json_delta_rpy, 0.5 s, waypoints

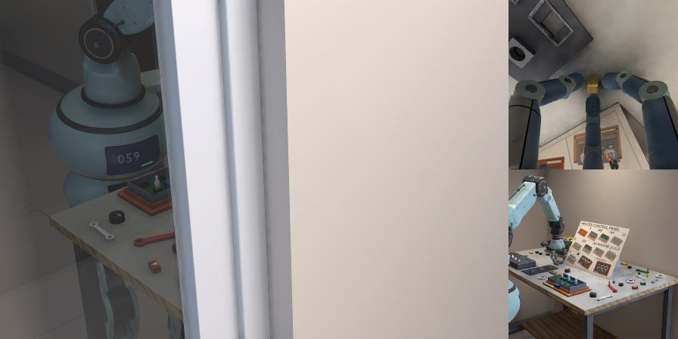R 396 395 24, 0 0 -100, 82 57 0, 24, tips 0 -20 146, 17 10 146, -18 10 147. Base. Camera 1956 -633 905, -80 41 -44, 47 88 -4

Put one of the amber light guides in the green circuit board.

{"arm": {"position": {"x": 0.1, "y": 0.4, "z": 0.5}, "rotation": {"roll": 0.2, "pitch": -0.1, "yaw": -0.5}, "grip": 0.07, "thumb": {"thumb_x": 0.0, "thumb_y": 6.9, "thumb_z": 0.0}, "index": {"index_x": -6.4, "index_y": -4.2, "index_z": 0.1}, "middle": {"middle_x": 7.4, "middle_y": -3.3, "middle_z": 0.1}}}
